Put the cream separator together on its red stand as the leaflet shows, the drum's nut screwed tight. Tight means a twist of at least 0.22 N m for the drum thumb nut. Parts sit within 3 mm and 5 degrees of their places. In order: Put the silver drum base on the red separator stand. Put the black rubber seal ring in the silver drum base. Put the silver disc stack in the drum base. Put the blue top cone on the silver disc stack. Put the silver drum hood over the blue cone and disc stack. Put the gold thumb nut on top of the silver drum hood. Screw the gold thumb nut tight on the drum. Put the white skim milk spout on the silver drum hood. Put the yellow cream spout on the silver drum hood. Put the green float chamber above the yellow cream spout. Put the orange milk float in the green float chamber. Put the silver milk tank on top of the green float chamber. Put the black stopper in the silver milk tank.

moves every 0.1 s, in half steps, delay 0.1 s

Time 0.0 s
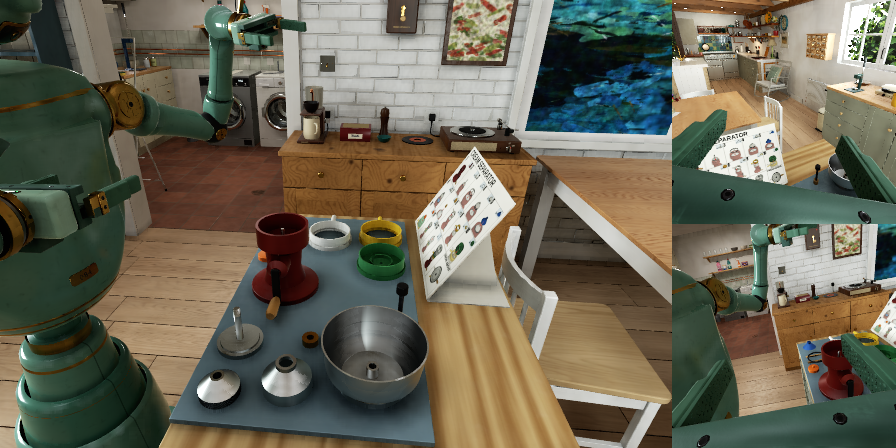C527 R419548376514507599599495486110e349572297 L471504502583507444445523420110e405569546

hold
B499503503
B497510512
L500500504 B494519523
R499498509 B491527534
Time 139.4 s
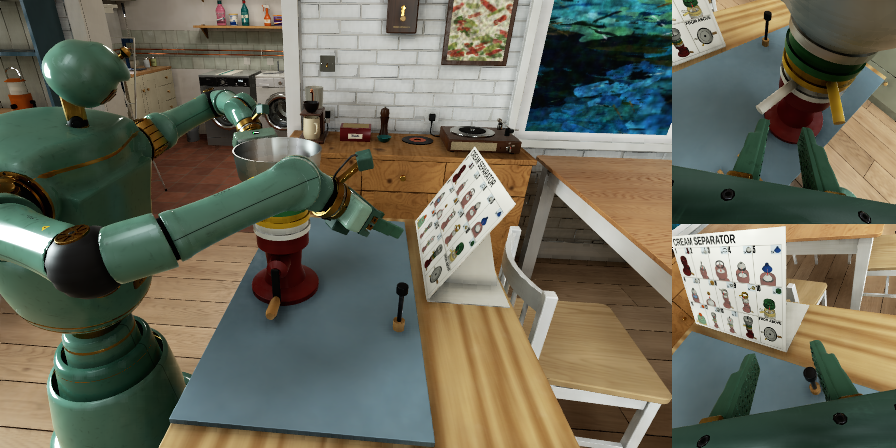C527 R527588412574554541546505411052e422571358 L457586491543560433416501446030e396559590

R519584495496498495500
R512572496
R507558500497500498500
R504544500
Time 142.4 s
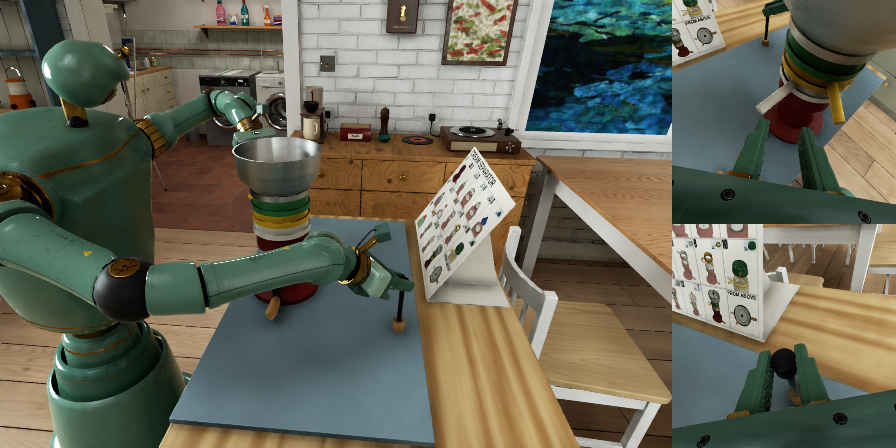C527 R535612415575552540547499412022e426582366 L457586491543560433416501446030e396559590

R496406502500498500500
R493398503
R491394504
R490392505
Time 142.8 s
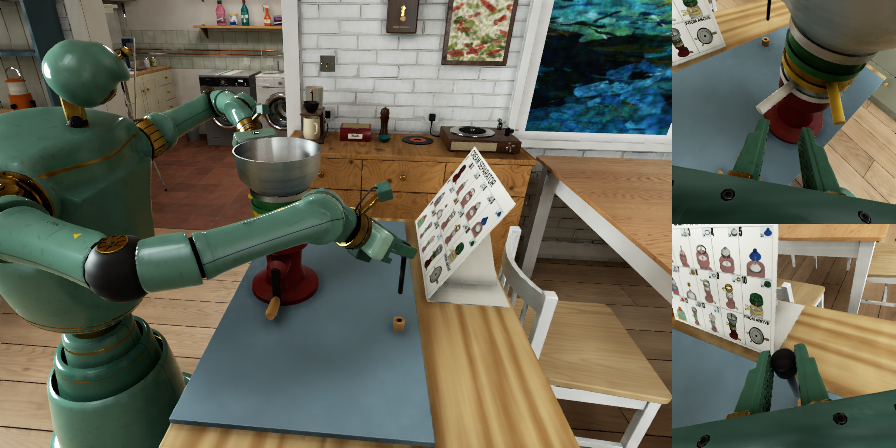C527 R534591415575552540548499412022e426571365 L457586491543560433416501446030e396559590

R488390509
R484392511
R479392511
R476394513
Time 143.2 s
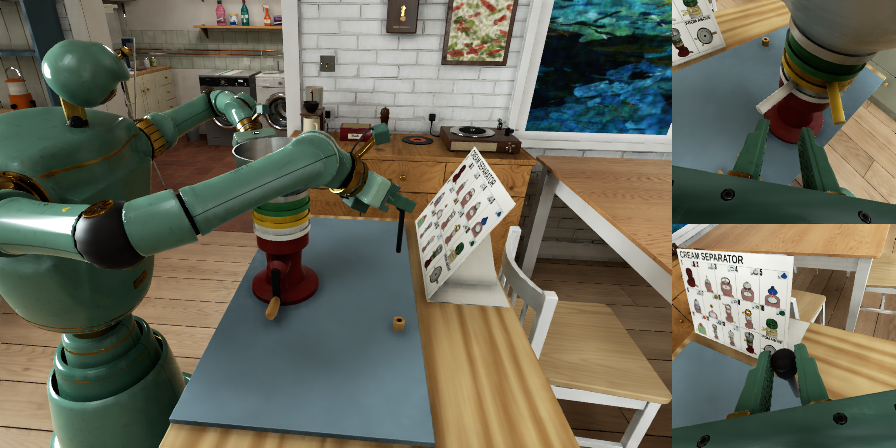C527 R531568417575552540548499412022e426559367 L457586491543560433416501446030e396559590

R468396518
R463398522
R456402527
R448410531
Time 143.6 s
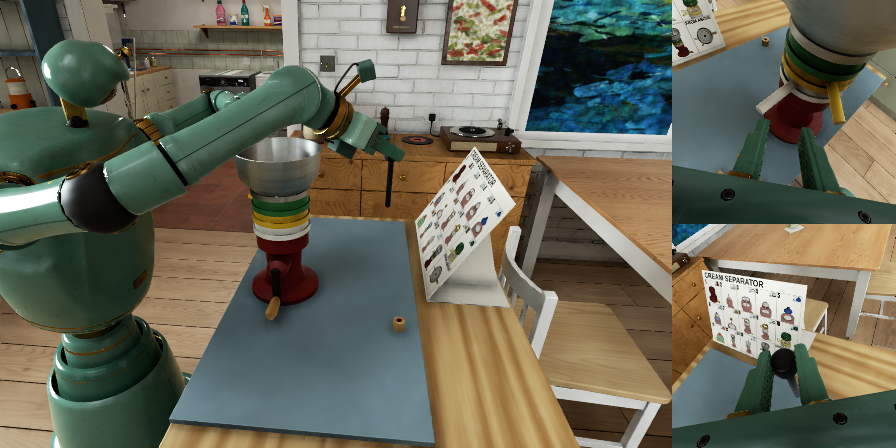C527 R523546421575552540547500412022e423546369 L457586491543560433416501446030e396559590

R438420537
R428428541499498502500
R420444547
R412458552
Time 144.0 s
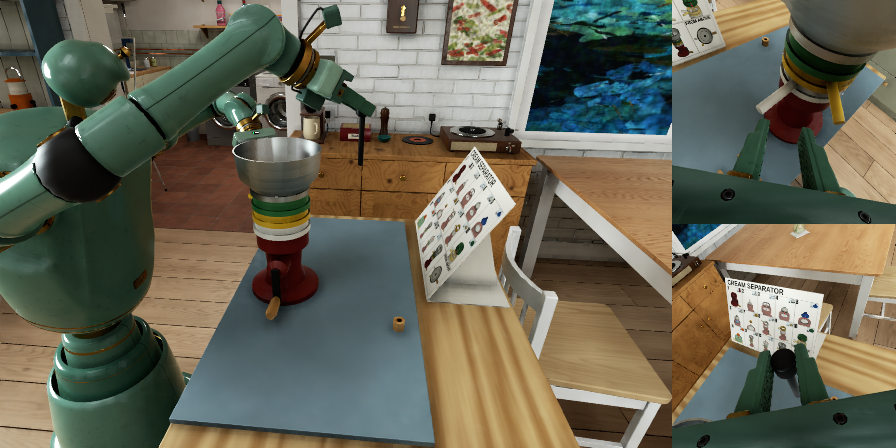C527 R508531430575553540548500412022e418536368 L457586491543560433416501446030e396559590

R409472552e471462487
R408480554e471466489
R407486556
R407490556
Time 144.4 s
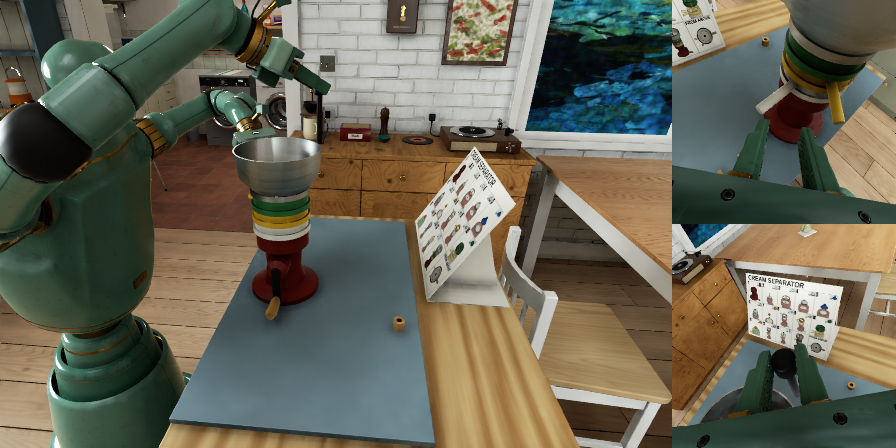C527 R489526442575552540548500412022e412529366 L456586491543560433416501446030e396559590

R407500556
R412514552
R441542534
R473566517
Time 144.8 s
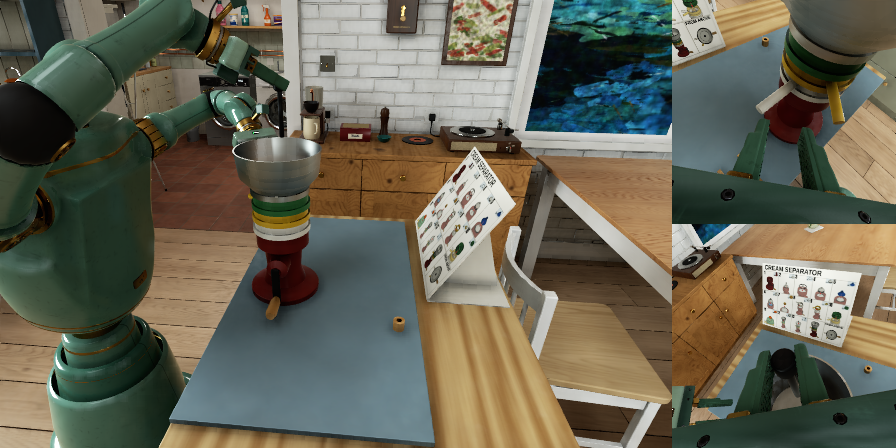C527 R472529452575552541548500412022e409526366 L456586491543560433416501446030e396559590

R493572503500500500500
R498562499
R497548501
R499534502
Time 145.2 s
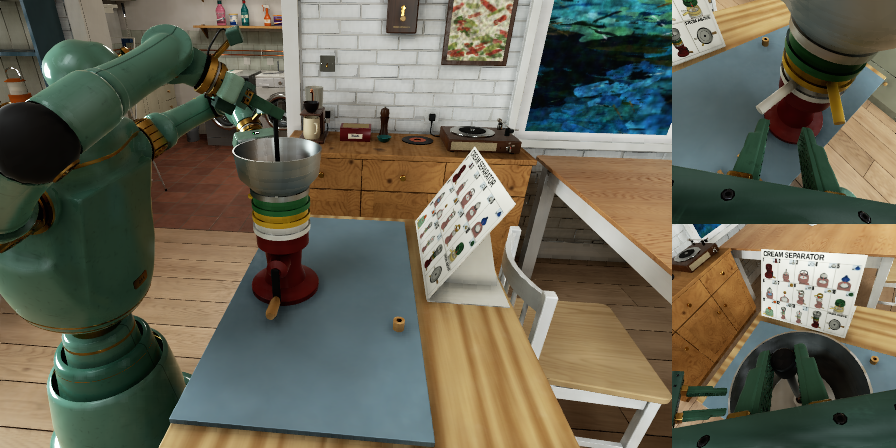C527 R471542453575552541548500412022e412531363 L457586491543560433416501446030e396559590

R500520500
hold
hold
hold
R500502500
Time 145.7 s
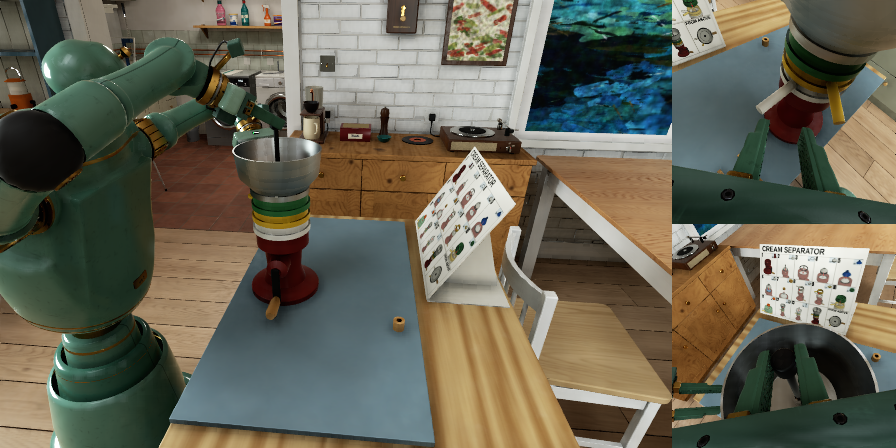C527 R471545453575552541548500412022e412532362 L457586491543560433416501446030e396559590

R502508501497500501500
R500510500
R499510502
R497510501
